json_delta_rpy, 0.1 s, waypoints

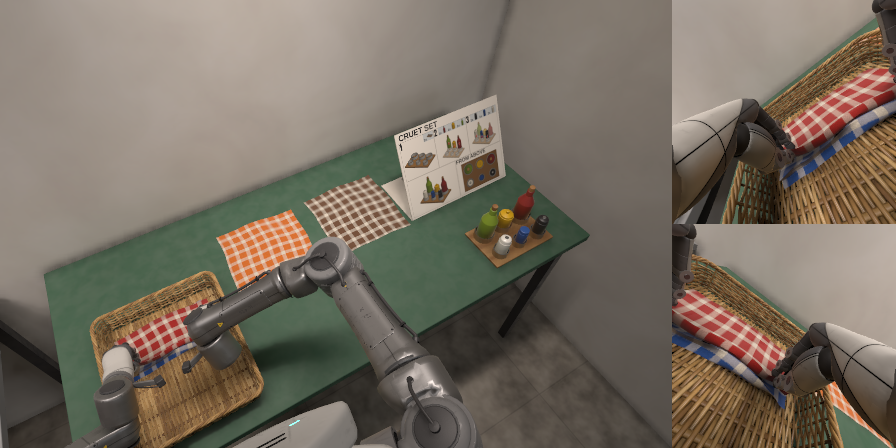R 638 109 44, 26 4 -96, 95 14 27, 0, tips 17 41 135, 26 53 135, 6 53 136, -12 51 131. L 609 308 43, 27 4 -96, -95 -14 -28, 0, tips 18 -44 134, 25 -57 135, 6 -58 135, -11 -52 131. Base. Camera 1 -39 1165, 59 -22 -78, -36 -93 -1

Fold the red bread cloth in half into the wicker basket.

{"right": {"position": {"x": -6.2, "y": -1.5, "z": -0.1}, "thumb": {"thumb_x": 2.0, "thumb_y": 20.4, "thumb_z": -7.8}, "index": {"index_x": -4.0, "index_y": -11.5, "index_z": -4.3}, "middle": {"middle_x": -0.1, "middle_y": -5.5, "middle_z": -3.4}, "ring": {"ring_x": 0.0, "ring_y": -0.2, "ring_z": 0.5}}, "left": {"position": {"x": -7.5, "y": -0.4, "z": 0.6}, "rotation": {"roll": 0.0, "pitch": 0.8, "yaw": 0.0}, "thumb": {"thumb_x": 0.9, "thumb_y": -15.7, "thumb_z": -5.9}, "index": {"index_x": -2.3, "index_y": 10.0, "index_z": -4.0}, "middle": {"middle_x": -0.3, "middle_y": 4.5, "middle_z": -3.0}, "ring": {"ring_x": 0.0, "ring_y": -0.9, "ring_z": 0.0}}, "base": {"forward": -0.1, "left": 0.7, "turn_left": 0.0}}
